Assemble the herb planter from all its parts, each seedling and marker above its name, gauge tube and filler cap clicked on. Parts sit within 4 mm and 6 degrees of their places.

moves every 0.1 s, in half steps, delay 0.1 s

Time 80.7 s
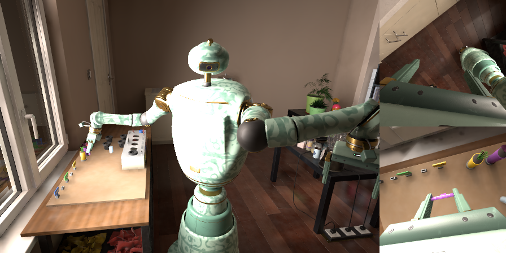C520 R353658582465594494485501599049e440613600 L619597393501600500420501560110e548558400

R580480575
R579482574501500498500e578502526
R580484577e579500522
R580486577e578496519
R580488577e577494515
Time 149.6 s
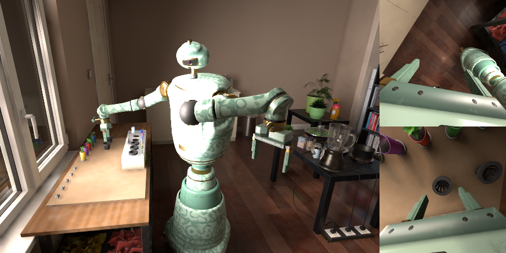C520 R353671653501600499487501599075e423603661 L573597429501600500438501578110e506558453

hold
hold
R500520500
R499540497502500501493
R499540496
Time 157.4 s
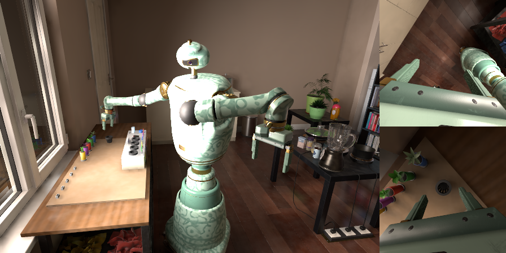C520 R346660685484599506538500593077e425598667 L573597429501600500438501578110e506559453

R501542498e499544497 L498542499e495544490
R500544500e499544497 L499544497e496546488
R502542501e498542499 L502542501e496542488
R500532500e499538502 L504532501e497532489
R500514500e501524504 L502514501e499516491
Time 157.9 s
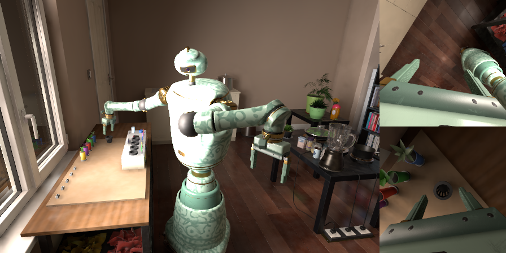C520 R346670685484599506538500593077e425608666 L573608429501600500438501578110e505569450

hold
hold
hold
hold
R501522498500498500500
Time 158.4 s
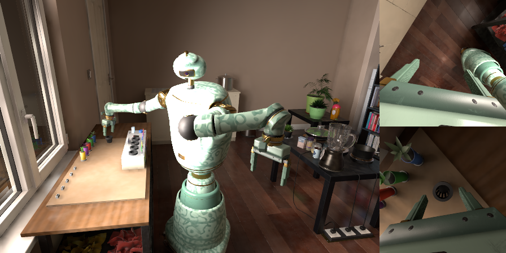C520 R346672685484598506538500593077e425611666 L573609429501600500438501578110e505571449

R501540498500498500491
R501540498 L501500503
R500528500
R502516501
hold
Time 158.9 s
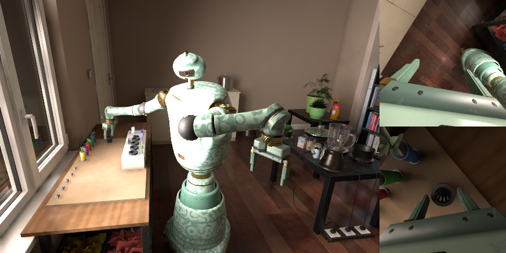C520 R346680685484599506537500593068e424614664 L573609429501600500438501578110e505571449

hold
R500498500500498500485
hold
hold
hold
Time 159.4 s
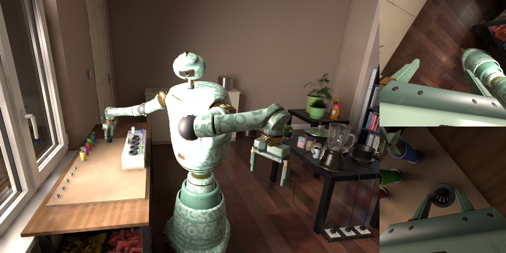C520 R346681685484599506536500593057e424614664 L573609429501600500438501578110e505571449

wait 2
R500482500
R504464499
R527448490
R551438479
R572438473
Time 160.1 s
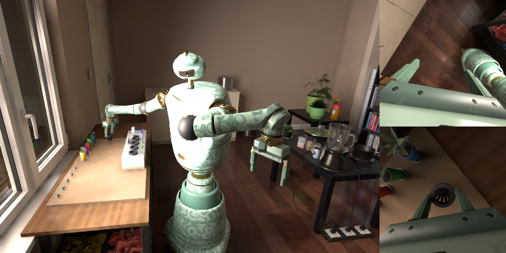C520 R348674684484598506536500593057e428613668 L573609429501600500438501578110e505571449

R583440471
R588444470499502497500
R588448470
R590452469
R593454468e574498518
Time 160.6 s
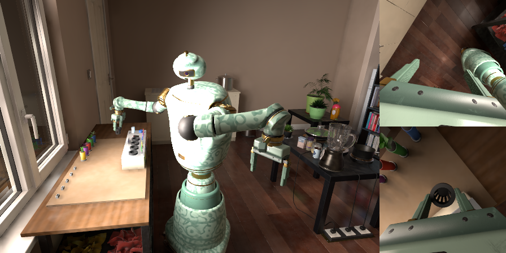C520 R369657676483598507537500593057e450615678 L573609429501600500438501578110e505571449

R594460466e575496514
R598468465
R600482466
R595498468
R566522478e563518487
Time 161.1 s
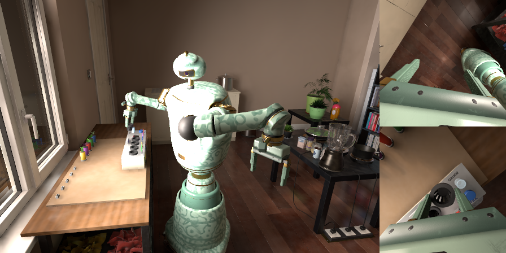C520 R395648667483598507537500593057e472613682 L573609429501600500438501578110e505571449

R538538487e539534479
R515530492
hold
R502500501
hold
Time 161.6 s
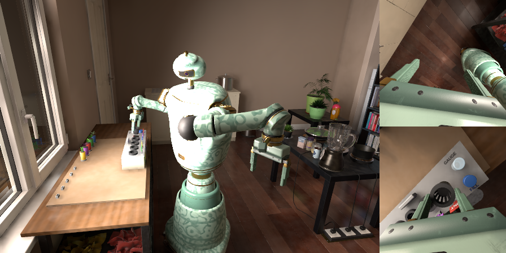C520 R405653664484599507537500593057e481617679 L573609429501600500438501578110e505571449

hold
hold
R501524503
R503546503
R502550501
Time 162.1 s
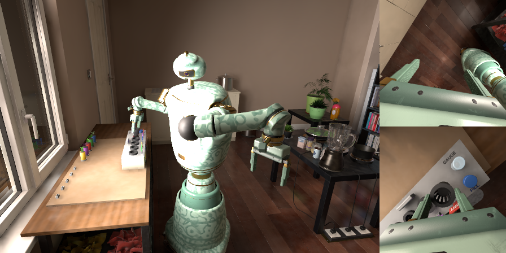C520 R405657664484599506537500593057e482619678 L573609429501600500438501578110e505571449

R500544500e509538473
R502534501e506532477
R502524501500500500510
R500512500
hold
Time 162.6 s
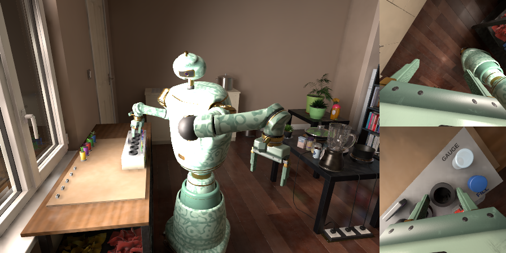C520 R406666665484599506537500593067e484628672 L573609429501600500438501578110e505571449

hold
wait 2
R500480500
R497458501
R486436504502496507500
R468422506504490512500e478472522
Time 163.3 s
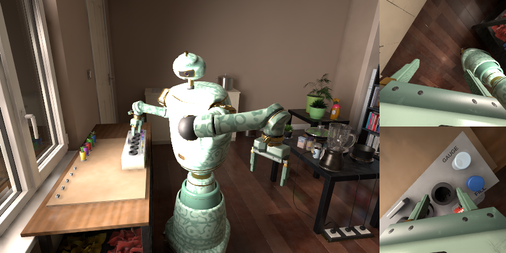C520 R405662665484599506537500593067e483624674 L573609429501600500438501578110e505571449

R441430512507486517500
R414446518508484520500
R398468521506484521500
R392484521505484523497
R391494523507484523497e432538471
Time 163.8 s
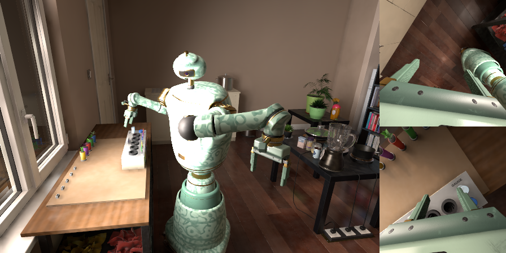C520 R387646668468594508525500597067e470621677 L573609429501600500438501578110e505571449

R391502523505484523500
R392510521504484525500
R392514521504484525500
R394518520504484525500
R394520520503482524500
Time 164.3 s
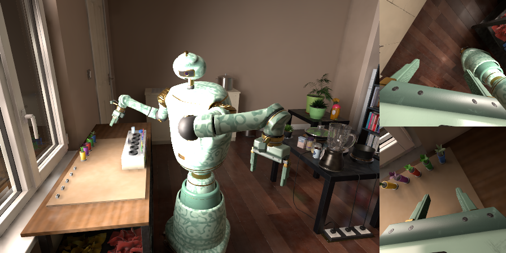C520 R357648674448585505510500599064e452628670 L573609429501600500438501578110e505571449

R394524520503482524500
R397528519502484526500
R399530519500484525500
R403532519499484523500
R424530515500488519500
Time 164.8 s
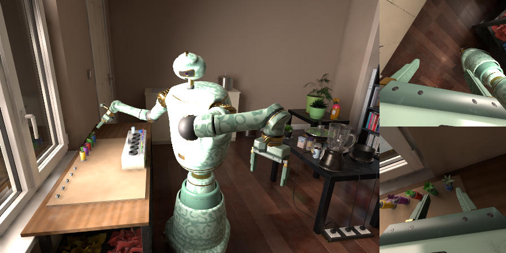C520 R329654678431572495493501600064e435627664 L573609429501600500438501578110e505571449

R446526512501492515500
R473516506501496511500
R493508502
hold
hold
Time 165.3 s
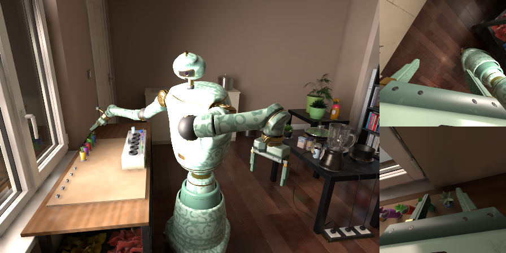C520 R316660681424564490486500599064e424622658 L573609429501600500438501578110e505571449

R497524503501498498500
R496548507501498498497
R496560505
R499558502500500500497
R502548501
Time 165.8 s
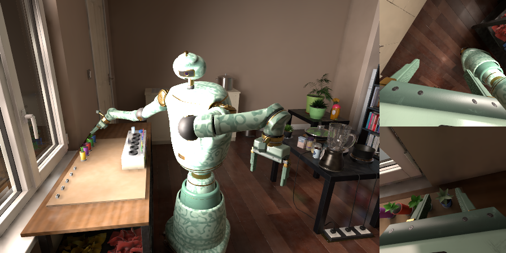C520 R315668681424564489485500599061e420621655 L573609429501600500438501578110e505571449

R502536501
R502518501
R501504503
hold
R500498500500500500497
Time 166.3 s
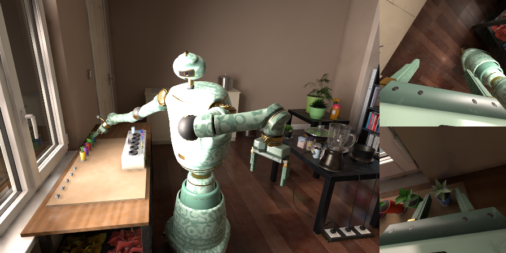C520 R315677681424564489485500599058e416619652 L573609429501600500438501578110e505571449

R500500500
R500500500500500500497
hold
R502498501500500500497
hold
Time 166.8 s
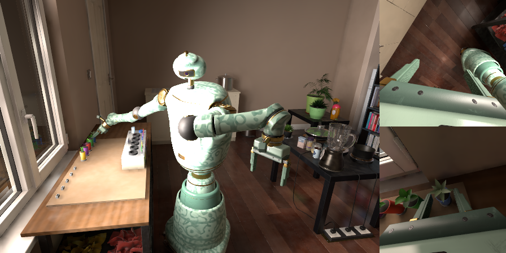C520 R315677681424564489485500599052e415618652 L573609429501600500438501578110e505571449

R500500500500500500497
R500500500
R500498500500500500497
hold
R502500501500500500497
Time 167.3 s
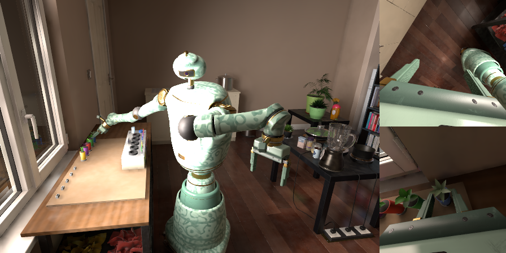C520 R315677681424564489485500599043e416618652 L573609429501600500438501578110e505571449

hold
R500500500500500500497
hold
R500498500500500500497
hold
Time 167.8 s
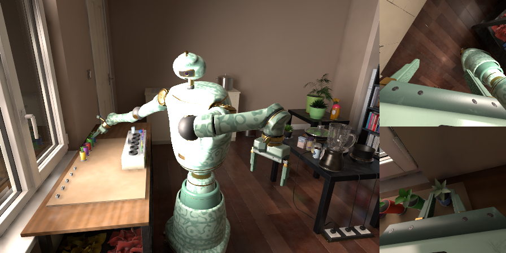C520 R315677681424564489485500599037e415618652 L573609429501600500438501578110e505571449

R502498501500500500497
hold
R502500501500500500497
hold
hold
hold
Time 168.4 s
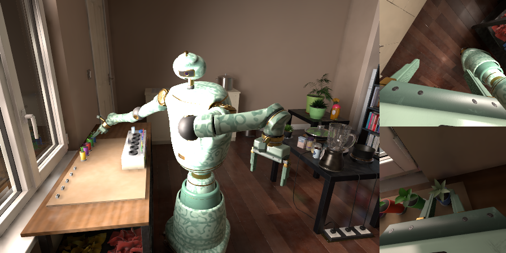C520 R315677681424565489485500599033e416619652 L573609429501600500438501578110e505571449

R499478502
R499458502
R500442500
R501436498
R501442498
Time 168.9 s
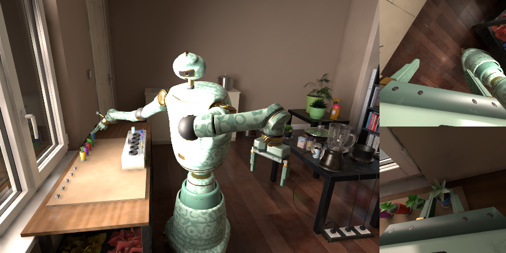C520 R315667682425565489485500599033e420621655 L573609429501600500438501578110e505571449

R501454498
R500474500
hold
hold
R500498500
R500490500e499494497 L502492501e501490503
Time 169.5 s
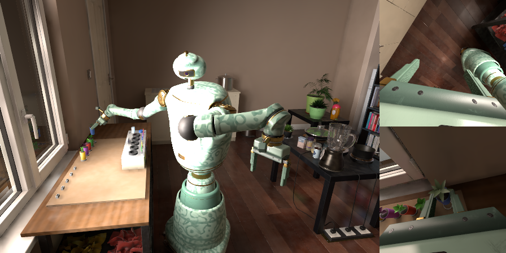C520 R315659681425565489485500599033e423621658 L573609429501600500438501578110e505571449

R500478500e500480500 L502480501e503478505
R502466501e501464503 L502466501e505468510
R504456501499500502500e503456503 L504456501e507460511
R502446501e503450505 L502448501499500502500e506450513
R502448501e503450505 L500448500e506450513
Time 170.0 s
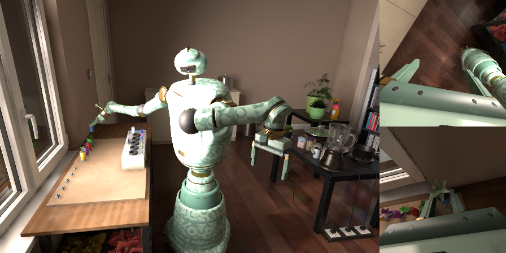C520 R315652681424564489485500599033e423614659 L573602429501600500438501578110e506564451

R500454500e499450502 L500454500e504456512
R500456500e499450502 L502456501e504458512
R502456501e499452502 L502456501e503460511
R501454503e500452500 L502454501e503458511
R500456500e498452499 L500458500e503460511
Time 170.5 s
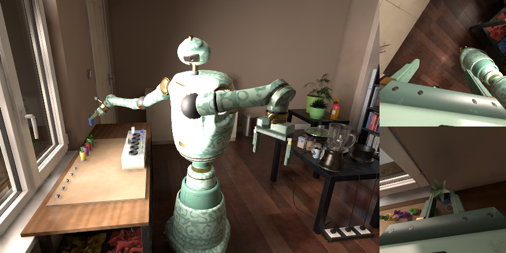C520 R315639681424564489485500599033e424600659 L573589429500600499438501578110e508552454

R500456500e498452499 L500458500e503460509
R502458501e498452499 L500458500e503462509
R502456501e498450499 L500456500e503460509
R500458500501500498500e498450499 L500458500e501460509
R500466500e496454499 L501466498501500498500e501466509
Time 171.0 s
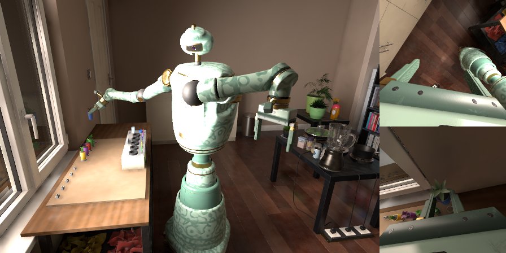C520 R315627681424564489485500599033e423587659 L573577429500600499438500578110e509540457

R500476500e496460494 L501476498e500478506
Re497476495
L500498500
hold
hold
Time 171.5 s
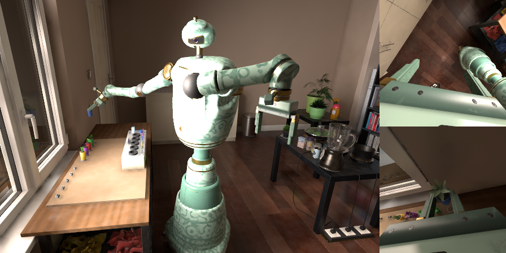C520 R315622681425565489485500599033e422578658 L573572429501600500438501578110e509536458

hold
hold
hold
Re506490513
Re508486520
Re506486519
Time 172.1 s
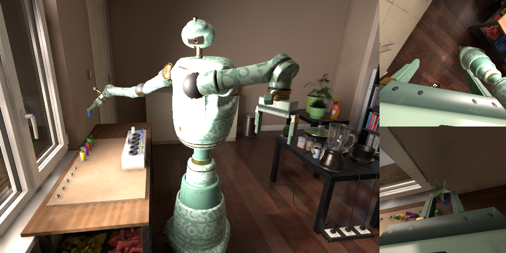C520 R315622681424565489485500599033e423578659 L573572429501600500438501578110e509535458

R515498492
R537500478
R559504463
R575504453e594538546
R585508448
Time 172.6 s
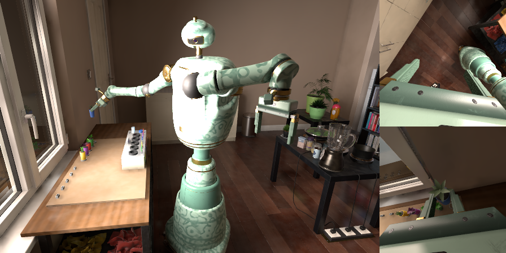C520 R322623677425565489486500599033e435581670 L573572429501600500438501578110e509535458

R586510450
R588514451
R586516450e584528509
R586518450
R586518450
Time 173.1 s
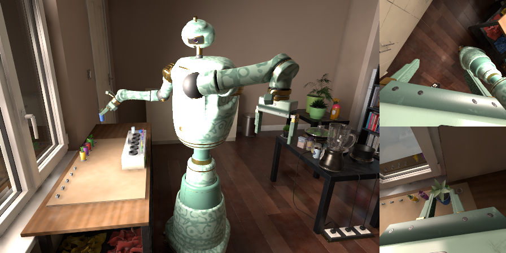C520 R346626664425565489486500599033e459590676 L573572429501600500438501578110e509535458

R584520450
R584522450
R584524450
R583524452
R583526452
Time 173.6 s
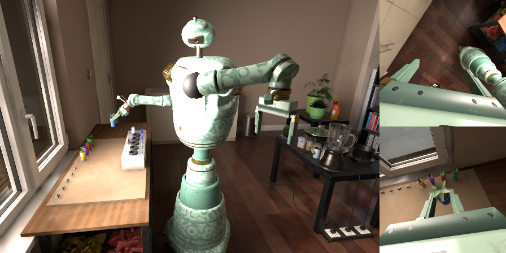C520 R370631650424565489486500599033e482599672 L573572429501600500438501578110e509535458

R584526450
R584528450
R584528450
R581530451
R581532453
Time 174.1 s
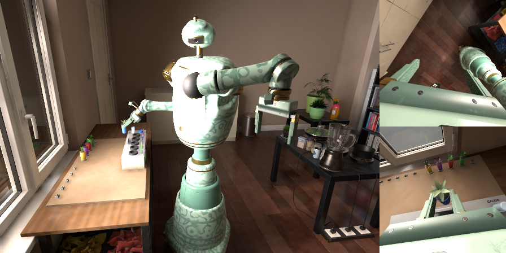C520 R393639637424565489486500599033e505603660 L573572429501600500438501578110e509535458

R573532457
R556530466
R537522478
R515510492
hold
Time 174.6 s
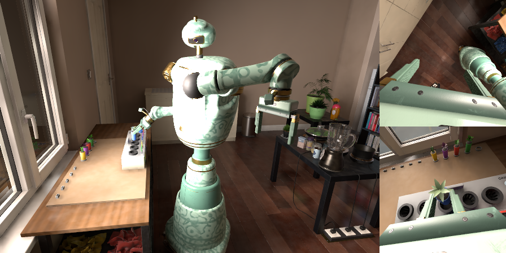C520 R410646627424564490486500599033e522601647 L573572429501600500438501578110e509535458

R500500500
R500500500e500504494
hold
hold
R499520502497500495500
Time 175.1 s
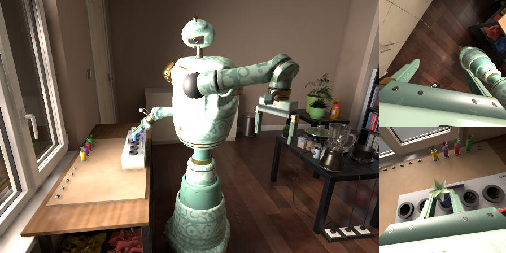C520 R410647627424565489486500599033e522601646 L573572429501600500438501578110e509535458

R497542501497500489500
R497554501499500491500
R499554502
R502544501
R501530498500500500529
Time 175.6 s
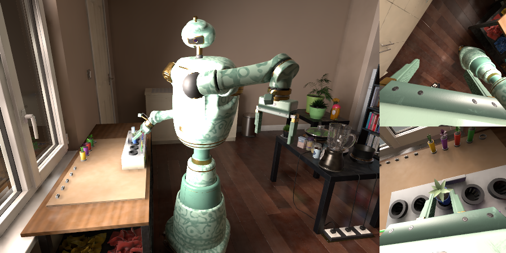C520 R410657627428568488486502599033e519603646 L573572429501600500438501578110e509535458

R500516500
hold
hold
hold
hold
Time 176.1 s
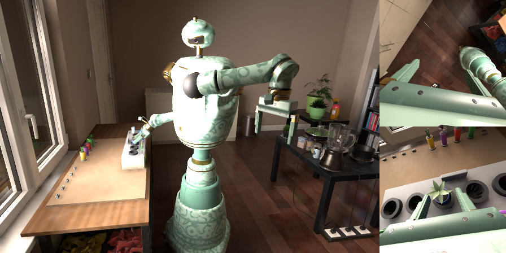C520 R410662627428568488486502599062e518604646 L573572429501600500438501578110e509535458

hold
R500474500
R500448500
R500432500
R494426498
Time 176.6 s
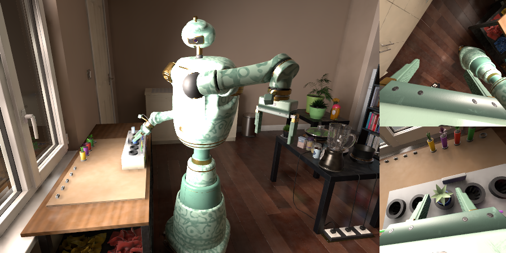C520 R410656627428568489486502599062e519603647 L573572429501600500438501578110e509535458

R470436494
R441452487
R417472483
R406488479499500502496
R404500479
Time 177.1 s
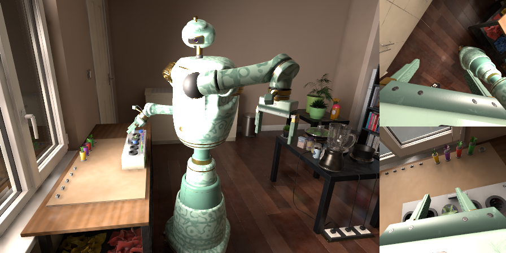C520 R399642624428568488486502599062e508608648 L573572429501600500438501578110e509535458

R406504479501500503496
R406508479
R404512479501500503495
R403516481
R406518479499500502497
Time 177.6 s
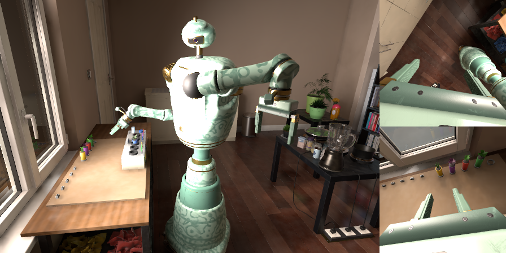C520 R372643618427567489486501599049e481617643 L573572429501600500438501578110e509535458

R408520480
R408522480501500503500
R408526480
R410530481501500503500
R411534481
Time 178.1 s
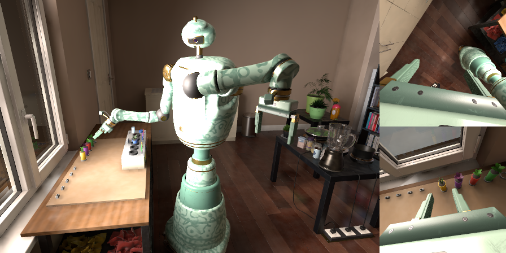C520 R346649612426566489486501599046e457616636 L573572429501600500438501578110e509535458

R418538481499500502500
R439540486
R461540491499500502500
R483526494
hold
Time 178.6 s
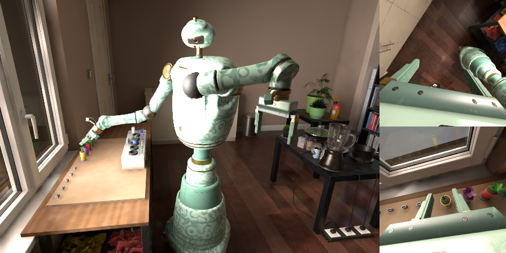C520 R327659608425565489486501599046e438609627 L573572429501600500438501578110e509535458

hold
hold
hold
hold
R502524501
R500546500501500503497
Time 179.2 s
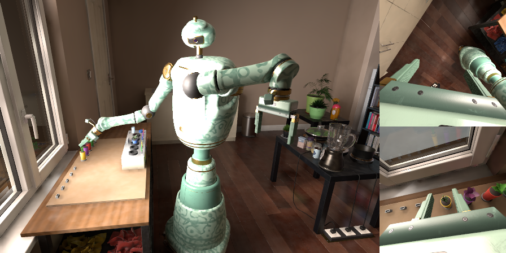C520 R326660607425565489486500599046e437609627 L573572429501600500438501578110e509535458

R500554500
R500554500500500500497
R502546501
R502532501
R502518501
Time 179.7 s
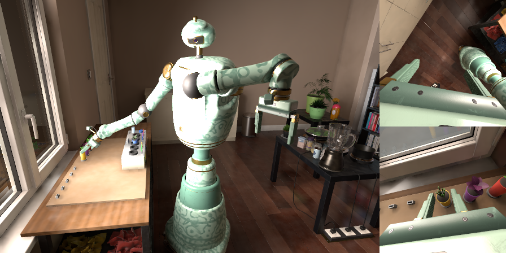C520 R326674607424564489486500599040e431605623 L573572429501600500438501578110e509535458

hold
hold
R500498500500500500497
hold
R500498500500500500497
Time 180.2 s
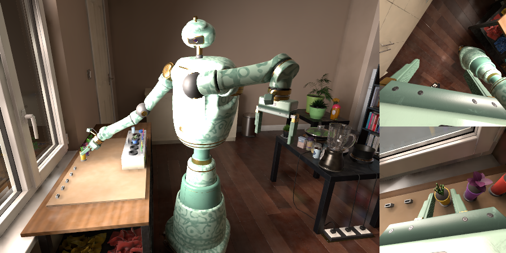C520 R326676607424564489486500599037e430604621 L573572429501600500438501578110e509535458

hold
R500500500500500500497
hold
hold
R502498501500500500497
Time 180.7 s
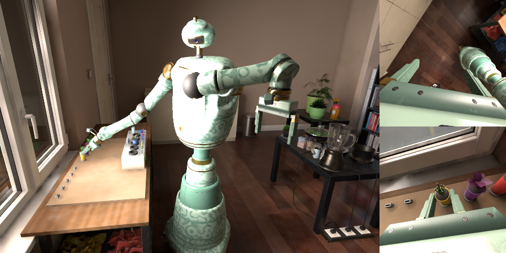C520 R326676607424564489486500599034e429604621 L573572429501600500438501578110e509535458

hold
hold
R500500500
hold
hold
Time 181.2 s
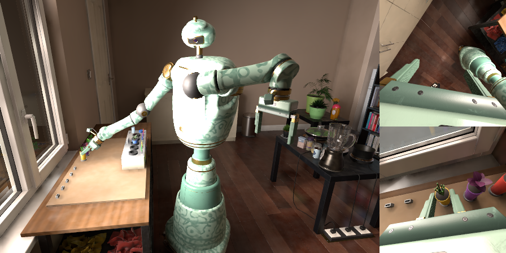C520 R326676607424564489486500599034e430604621 L573572429501600500438501578110e509535458

R500480500
R504460499
R532452500
R561450501
R582454502
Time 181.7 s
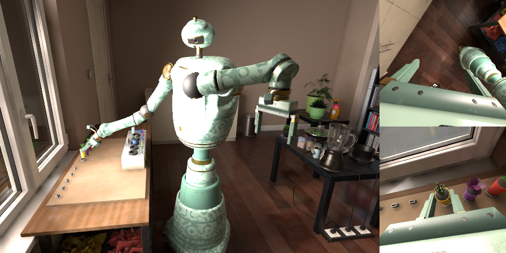C520 R329670607424564489486500599034e437609625 L573572429501600500438501578110e509535458

R590458500
R593462499
R593464499
R595466500
R595468498
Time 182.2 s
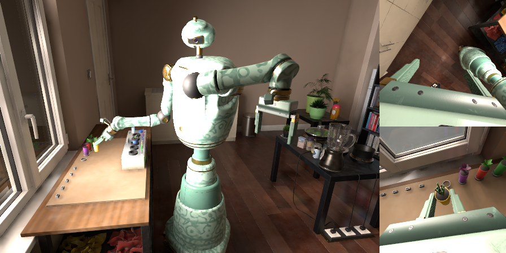C520 R353658608424564490486500599034e464619632 L573572429501600500438501578110e509535458

R595470498
R595472498
R597474499
R597476499500498500500
R598478497
